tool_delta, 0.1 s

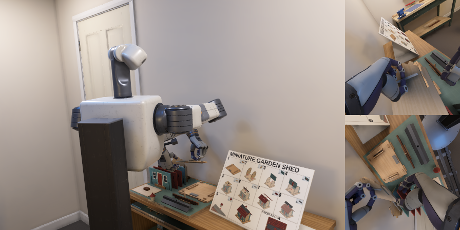R -13 480 1491, 46 32 83, -3 94 -35, 22, tips 15 28 125, 24 65 125, 6 65 125, -10 40 66, -22 39 60. L 100 496 1520, -15 97 -17, -65 3 76, 0, tips 18 -35 107, 22 -51 108, 7 -45 62, -10 -43 56, -22 -42 51. Base. Camera 668, -1 15 99, 100 7 0

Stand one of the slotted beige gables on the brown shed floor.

R500499505499501501501t500500500i500500500m500500500r500500500l500500500 L500500500t503490494i498506495m500500500r500500500l501500501 B500500500
